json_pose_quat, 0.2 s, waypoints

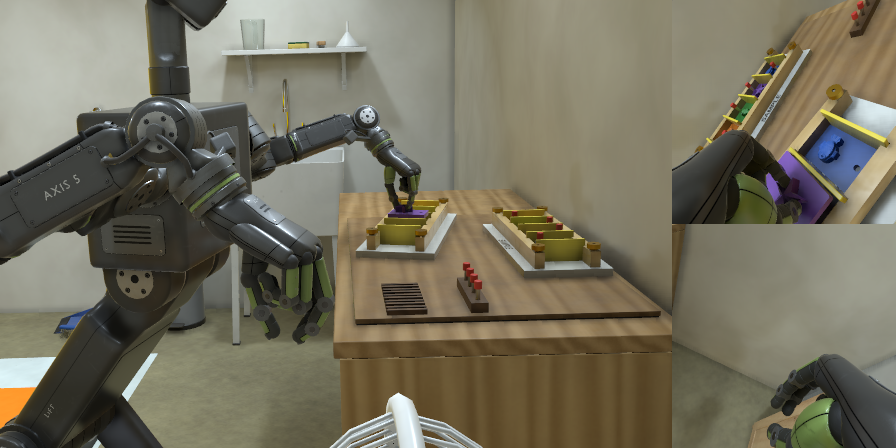R 369 -454 187, 0 0 -100, 100 9 0, 14, tips 15 32 124, 24 61 126, 7 62 125, -10 40 66, -21 39 60. L 271 647 102, 2 1 -100, -96 29 -2, 6, tips 15 -32 124, 15 -61 126, 7 -45 63, -10 -43 56, -22 -41 51. Base. Camera 624 -1144 445, -27 94 -21, 96 27 -3
{"right": {"position": [0.369, -0.454, 0.187], "rotation": [0.001, 0.676, 0.737, 0.001], "gripper": 0.014, "thumb": [0.015, 0.032, 0.124], "index": [0.024, 0.061, 0.126], "middle": [0.007, 0.062, 0.125], "ring": [-0.010, 0.040, 0.066], "little": [-0.021, 0.039, 0.060]}, "left": {"position": [0.271, 0.647, 0.102], "rotation": [0.012, -0.595, 0.803, -0.002], "gripper": 0.006, "thumb": [0.015, -0.032, 0.124], "index": [0.015, -0.061, 0.126], "middle": [0.007, -0.045, 0.063], "ring": [-0.010, -0.043, 0.056], "little": [-0.022, -0.041, 0.051]}, "base": [0.000, 0.000, 0.000]}

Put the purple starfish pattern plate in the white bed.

{"right": {"position": [0.370, -0.455, 0.187], "rotation": [0.001, 0.674, 0.739, 0.002], "index": [0.024, 0.062, 0.126]}, "left": {"position": [0.271, 0.646, 0.097], "rotation": [0.014, -0.597, 0.802, -0.001], "gripper": 0.000, "thumb": [0.016, -0.043, 0.121], "index": [0.018, -0.050, 0.122], "ring": [-0.011, -0.043, 0.056], "little": [-0.021, -0.041, 0.052]}, "base": [0.000, -0.001, 0.001]}
